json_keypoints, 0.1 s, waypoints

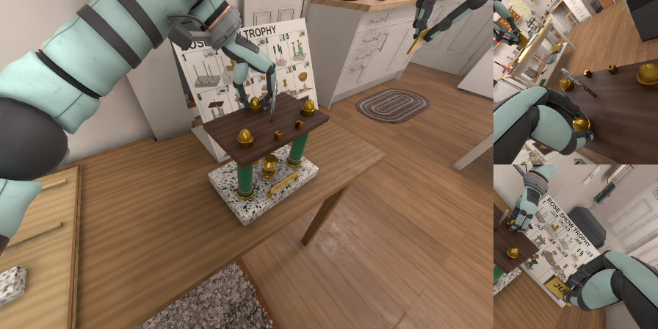R 636 -262 310, 14 10 -98, 79 59 17, 0, tips 12 34 104, 20 44 105, 5 46 105. L 648 -17 190, 0 0 -100, 3 100 0, 16, tips 17 -25 104, 19 -56 105, 4 -51 105. Base. Head 0 21. Camera 318 -1 372, 68 0 -74, 0 -100 0
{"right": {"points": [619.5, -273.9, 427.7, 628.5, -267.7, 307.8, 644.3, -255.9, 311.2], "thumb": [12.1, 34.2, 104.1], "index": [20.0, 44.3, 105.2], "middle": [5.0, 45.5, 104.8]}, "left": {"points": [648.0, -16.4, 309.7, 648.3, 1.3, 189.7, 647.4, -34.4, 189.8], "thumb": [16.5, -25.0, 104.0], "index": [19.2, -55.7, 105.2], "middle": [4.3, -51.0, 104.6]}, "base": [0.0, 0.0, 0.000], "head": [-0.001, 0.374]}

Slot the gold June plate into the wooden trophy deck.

{"right": {"points": [608.3, -243.4, 415.3, 617.1, -237.4, 295.4, 633.3, -225.4, 298.9], "thumb": [14.2, 47.4, 99.0], "index": [18.1, 36.7, 102.2], "middle": [4.3, 38.4, 102.0]}, "left": {"points": [647.0, -17.1, 309.9, 647.0, -6.2, 189.9, 646.3, -27.6, 189.9], "thumb": [16.4, -27.9, 103.0], "index": [19.2, -54.3, 104.7], "middle": [4.3, -50.5, 104.1]}, "base": [0.1, 0.0, 0.000], "head": [0.008, 0.382]}
